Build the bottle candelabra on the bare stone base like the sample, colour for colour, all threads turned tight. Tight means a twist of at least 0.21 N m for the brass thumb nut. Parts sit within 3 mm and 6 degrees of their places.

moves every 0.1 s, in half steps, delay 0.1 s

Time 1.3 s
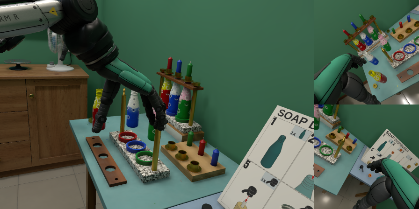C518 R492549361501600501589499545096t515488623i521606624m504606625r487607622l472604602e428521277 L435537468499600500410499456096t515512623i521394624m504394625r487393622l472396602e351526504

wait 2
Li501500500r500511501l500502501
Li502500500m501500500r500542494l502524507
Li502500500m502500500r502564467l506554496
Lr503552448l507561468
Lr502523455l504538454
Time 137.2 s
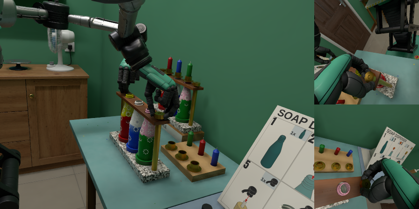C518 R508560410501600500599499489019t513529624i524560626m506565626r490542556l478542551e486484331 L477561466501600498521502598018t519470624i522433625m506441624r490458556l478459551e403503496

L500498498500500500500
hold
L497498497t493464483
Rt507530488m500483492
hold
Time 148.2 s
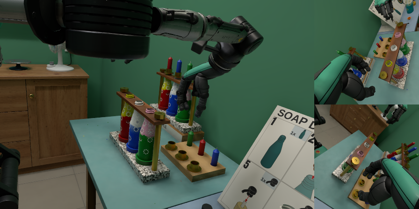C518 R528553401499600500445500584039t515520624i524573626m506574625r490540566l479539560e488502323 L469536473501600501402501522039t515480625i524426625m506426625r490459566l478461559e365489505

L500502498
hold
hold
hold
B501500505
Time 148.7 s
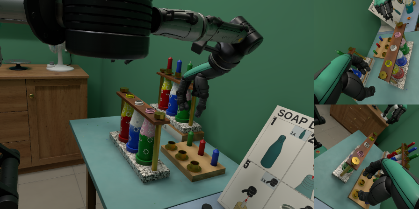C518 R528553401499600500445500584039t515520624i524573626m506574625r490540566l479539560e488502323 L469536472501600501402501522039t515480625i524426625m506426625r490459566l478461559e365489505

B503500518
B507499536
B510499551
B513499562
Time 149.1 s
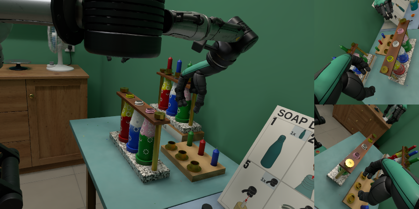C518 R528553415499600500438499579039t515520624i524573626m506574625r490540566l479539560e495502334 L463536480501600501401501513039t515480625i524426625m506426625r490459566l478461559e356489504

B513500565
B512499562
R498498499 B510499551
B507499536
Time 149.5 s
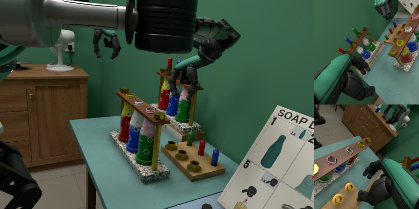C518 R524553443499600500425500566039t515520624i524573626m506574625r490540566l479539560e506502356 L449536496501600501400501496039t515480625i524426625m506426625r490459566l478461559e340489500

B503500517
hold
hold
hold
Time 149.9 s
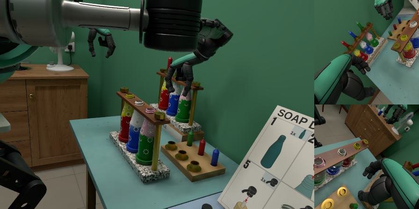C518 R523553447499600500423500564039t515520624i524573626m506574625r490540566l479539560e507502360 L446536498501600501400501493039t515480625i524426625m506426625r490459566l478461559e337489499

hold
hold
R500516500
R500536500
